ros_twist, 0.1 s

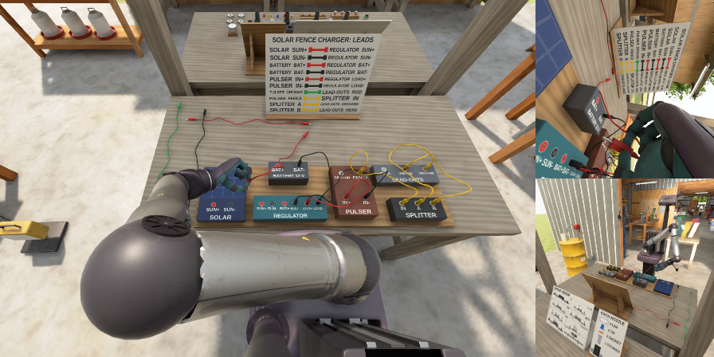R 316 205 1036, -14 -80 -59, 98 -19 2, 0, tips 17 36 105, 19 57 108, 6 45 62, -10 43 56, -22 42 51. Base. Head 0 62. Camera 5 157 1642, 47 0 -88, 0 -100 0

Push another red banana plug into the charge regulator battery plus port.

twist: {linear: {x: -0.042, y: -0.262, z: -0.078}, angular: {x: 0.00, y: 0.00, z: 0.00}}
gripper: {position: 0.000}
thumb: {thumb_x: 0.000, thumb_y: 0.000, thumb_z: 0.000}
index: {index_x: 0.000, index_y: 0.000, index_z: 0.000}
middle: {middle_x: 0.000, middle_y: 0.000, middle_z: 0.000}
ring: {ring_x: 0.000, ring_y: 0.000, ring_z: 0.000}
little: {little_x: 0.000, little_y: 0.000, little_z: 0.000}
cmd_vel: {linear: {x: 0.000, y: 0.000}, angular: {z: 0.00}}
head: {pan: 0.00, tilt: 0.00}
